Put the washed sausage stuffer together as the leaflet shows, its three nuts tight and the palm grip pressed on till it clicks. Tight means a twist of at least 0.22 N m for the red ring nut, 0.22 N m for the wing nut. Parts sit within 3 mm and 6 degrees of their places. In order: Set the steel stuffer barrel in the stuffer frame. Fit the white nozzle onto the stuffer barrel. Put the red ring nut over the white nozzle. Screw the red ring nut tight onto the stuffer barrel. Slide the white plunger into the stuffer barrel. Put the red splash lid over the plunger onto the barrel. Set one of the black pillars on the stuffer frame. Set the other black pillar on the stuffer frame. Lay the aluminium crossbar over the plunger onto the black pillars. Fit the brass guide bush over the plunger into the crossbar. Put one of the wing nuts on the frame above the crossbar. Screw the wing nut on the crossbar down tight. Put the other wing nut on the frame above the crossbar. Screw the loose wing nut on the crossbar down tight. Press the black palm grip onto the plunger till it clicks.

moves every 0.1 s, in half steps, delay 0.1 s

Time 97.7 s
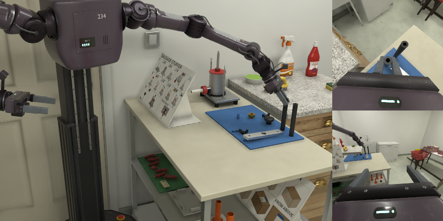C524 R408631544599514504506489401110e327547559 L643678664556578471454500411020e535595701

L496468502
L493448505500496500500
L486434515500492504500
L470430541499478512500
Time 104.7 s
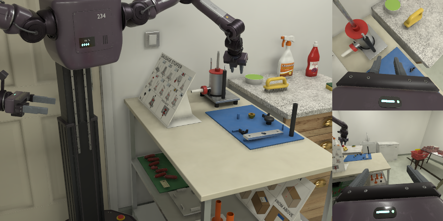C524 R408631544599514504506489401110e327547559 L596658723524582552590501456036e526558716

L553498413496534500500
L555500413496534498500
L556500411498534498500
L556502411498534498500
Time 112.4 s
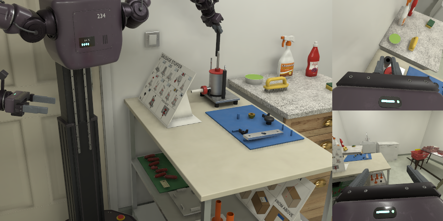C524 R408630544599514504506488401110e327547559 L576619785547577544568500427020e489524722

L457504524500494498500e517484474
L470502517e510492485
hold
hold
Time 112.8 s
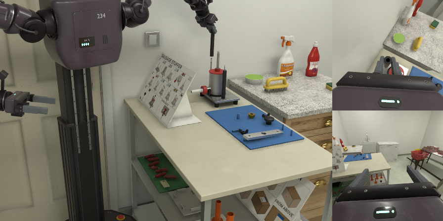C524 R407631544599514504506489401110e327547559 L569620789546576545570500429020e492521717

hold
hold
hold
L498500500
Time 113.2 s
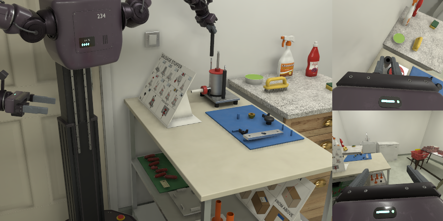C524 R408631544599514504506489401110e327547559 L570620789546576545570500429020e492521717

L500502500
hold
hold
hold
L496502502
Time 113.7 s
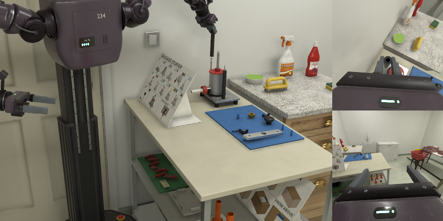C524 R407631544599514504506489401110e327547559 L570620789546576545570500429020e492522717

L496510502
L498522502
L498536502
L498554502
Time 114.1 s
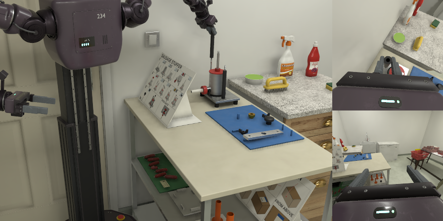C524 R407631544599514504506489401110e327547559 L570623789546576545570500429020e493523718

L498572502
L500580500
L498584500
L498584500
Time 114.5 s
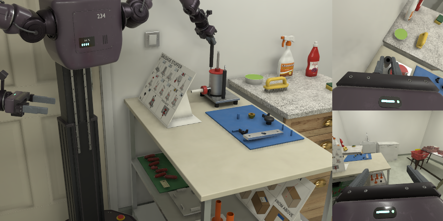C524 R407631544599514504506489401110e327547559 L570638789546576545570500429020e498530723

L498582500
L498582500
L498580500
L498566500
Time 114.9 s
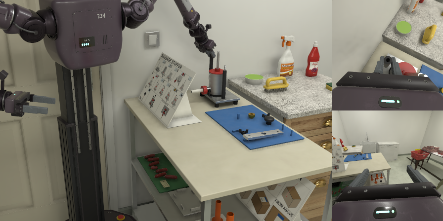C524 R407631544599514504506489401110e327547559 L570660789546576545570500429020e507546728

L498550500
L498530500
L498514500
L498504500
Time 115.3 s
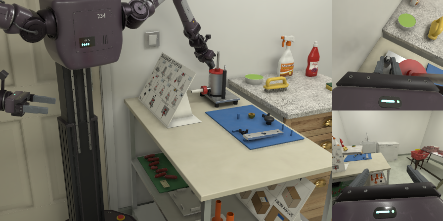C524 R408630544599514504506488401110e327547559 L570670789546576545570500429020e511552729

hold
L498500500
hold
L498500500500500500516
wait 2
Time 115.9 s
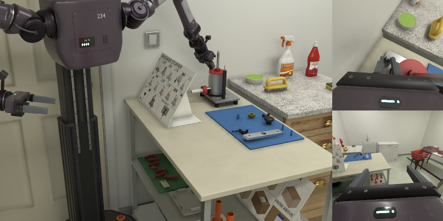C524 R407631544599514504506489401110e327547559 L570670789546576545570500429020e511552729

hold
hold
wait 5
L496496502
hold
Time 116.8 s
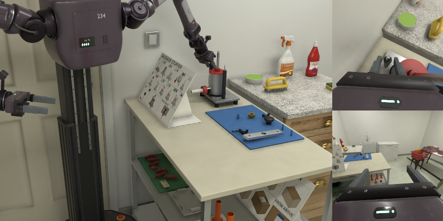C524 R408631544599514504506489401110e327547559 L570670789546576545570500429036e511552729

hold
hold
L491484493
L482468482
L474458465
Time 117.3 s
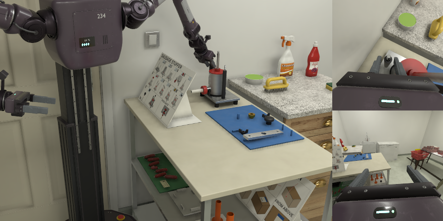C524 R408630544599514504506488401110e327547559 L568668788546576545570500429036e509548729

L470456444500502500500
L474474421498504502500
L484496404498506502515e483470492
L493510395500508502500e490486495
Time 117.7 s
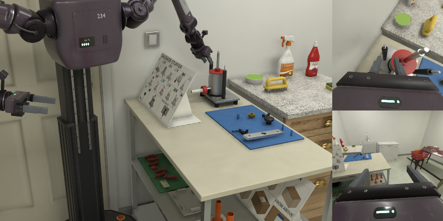C524 R407631544599514504506488401110e327547559 L563661776546577544569500428036e504539726

L501514394500508502500
L509518394498506502500
L513520395498506500500
L517522395498508502500
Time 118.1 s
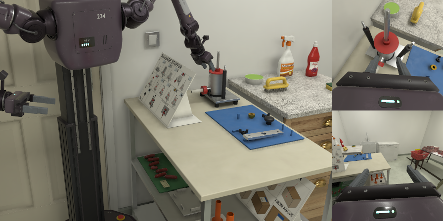C524 R407631544599514504506489401110e327547559 L563664752548578541565501424051e504537725

L521522398498508502500
L523522400500506500500e529542507
L525524398500506500500
L529524398498506502500
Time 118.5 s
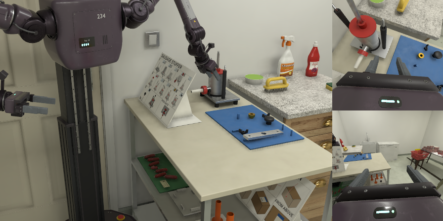C524 R407631543599514504506489401110e327547559 L567669729549578538561501421051e510544726

L529524400498506502500
L531524401500508502500
L534526403500508500500
L536528403498506500500
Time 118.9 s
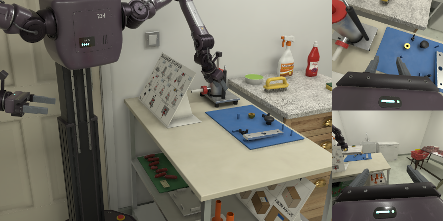C524 R407631544599514504506489401110e327547559 L574675706550579535556501417051e520557724

L538526404498506502500
L540526406500506502500
L542528406500508500500
L544530406498508500500
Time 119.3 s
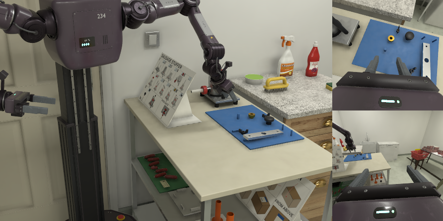C524 R407631544599514504506489401110e327547559 L584682681551580531551501414051e531578713

L548530411498508500500
L551528413500508500500
L555530415500506500500
L563532420498506500500e518552425
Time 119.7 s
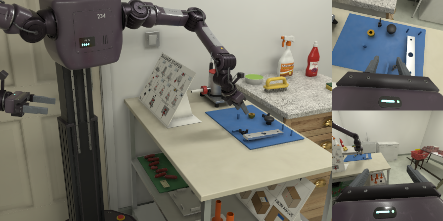C524 R407631544599514504506489401110e327547559 L595689661552581528546501411051e536594700

L564532428498508500500
L554524443
L536518462500504498500
L520506482498504498500
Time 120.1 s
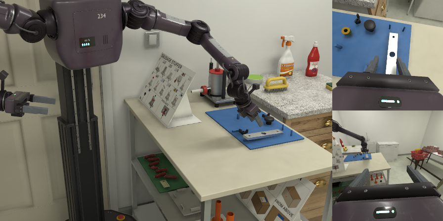C524 R408631543599514504506489401110e327547559 L607695647552581526543501410051e538600688

hold
hold
hold
hold
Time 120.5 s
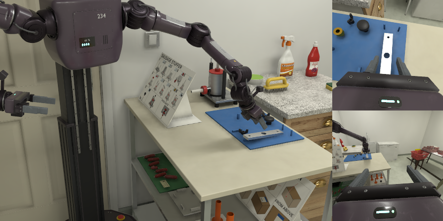C524 R407631544599514504506489401110e327547559 L610696645553581524542500409051e538601685

hold
L500500500
hold
hold
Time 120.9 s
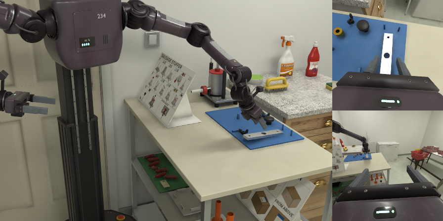C524 R407631543599514504506489401110e327547559 L610696645553581524542500409051e538602685

hold
L504510504
L509522507
L515536512
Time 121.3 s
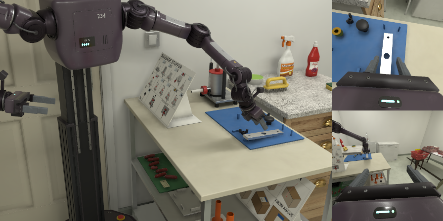C524 R407631544599514504506489401110e327547559 L611698645554581524542500409051e538602685

L519544512500502500500
L517542512
L513534509
L507522507
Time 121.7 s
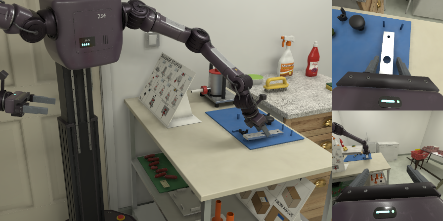C524 R408631543599514504506489401110e327547559 L615708647553581524541500409051e537608679

L504512504
hold
hold
L498498502500500500477
hold
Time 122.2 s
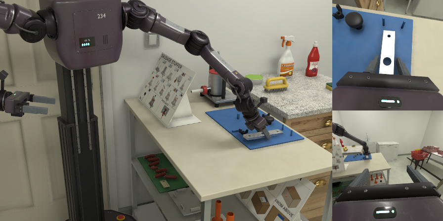C524 R407631544599514504506489401110e327547559 L616710648554581524541500409051e536609678

hold
hold
hold
hold
hold
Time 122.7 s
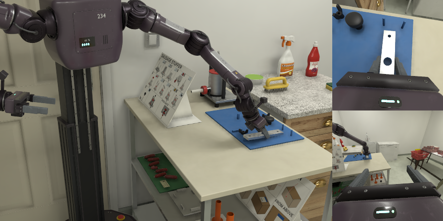C524 R407631544599514504506489401110e327547559 L616710648553581524541500409038e536609677

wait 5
L498474504
L495450512
L490428533
L482418552500498500500
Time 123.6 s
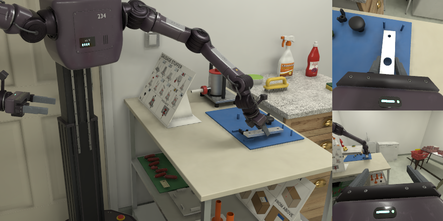C524 R408631543599514504506489401110e327547559 L616705649553581524541500409038e537606682

L477416566498492502500
L475420570496484504500
L474428572495474506500
L474434574495468508500
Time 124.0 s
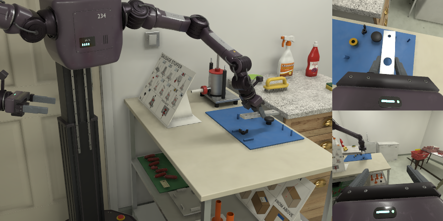C524 R407630544599514504506488401110e327547559 L611686664550582526549499413038e537591700

L474438576493464507500
L471438579493462505500
L469438581495462506500
L469440581495462506500
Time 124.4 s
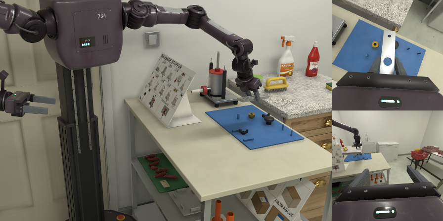C524 R408631543599514504506489401110e327547559 L606674678539586533568498426038e535584707

L469442581498462504500
L469446579500464504500
L475458562500472504500
L481470542500480502500
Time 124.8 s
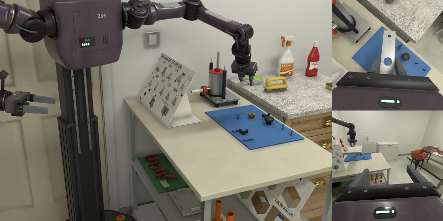C524 R408631544599514504506489401110e327547559 L600662696526588540586499448038e531576714

L484476535500484502500
L484476533500486502500
Re500502500 L486474535500484500500e496474504
L478466552502478500500e494454501
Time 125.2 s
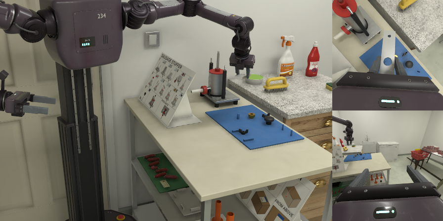C524 R408631544599514504506489401110e327547559 L597657704519588543592500460038e529573716

L470454571504468502500e490440499
L470448577502464500500e490446499
L467448581504464500500e488452499
L467450585506464501500e491448491
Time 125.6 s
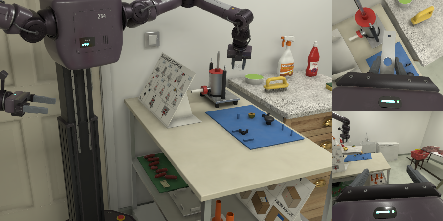C524 R408631544599514504506489401110e327547559 L592649718508588547598501481038e527561717

L465454587508464501500e494446481
L465456587508464501500e497450474
L465456587510464501500e501458470
L467462587510466499500e505468468
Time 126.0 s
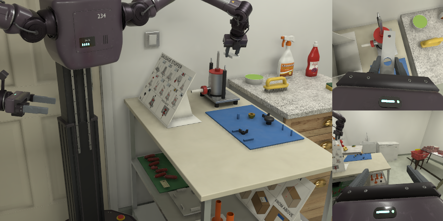C524 R408631544599514504506489401110e327547559 L586639738493585552600502510038e525549713

L466470589510468499500e509478469
L464488591508476499500e510490477
L466508593506486499500e505502494
L472520577
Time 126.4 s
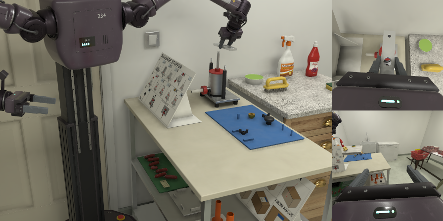C524 R408631544599514504506489401110e327547559 L578634760480581555594500534038e526545707

L480520556
L487510531
hold
L496496498
